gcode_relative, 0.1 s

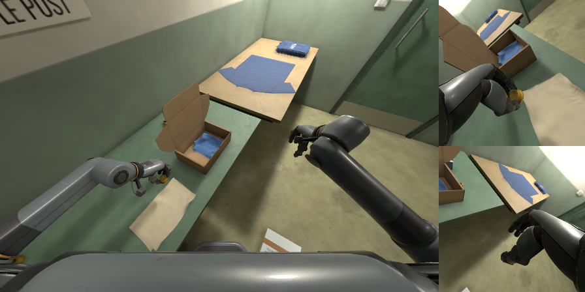R 472 -295 235, 2 0 -100, 99 -14 2, 50, tips 17 13 124, 27 80 125, 6 80 124, -16 80 121. L 406 246 103, -1 0 -100, -87 50 1, 21, tips 17 -27 123, 25 -65 125, 6 -65 125, -14 -58 121. Base. Head 0 52. Camera 126 0 686, 61 0 -79, 0 -100 0

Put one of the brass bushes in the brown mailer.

T1 G91 G1 X0.0 Y0.0 Z0.0 A0.0 B0.0 C0.0 S50.4
T2 G91 G1 X11.4 Y-17.2 Z4.5 A0.0 B0.0 C-0.3 S6.3
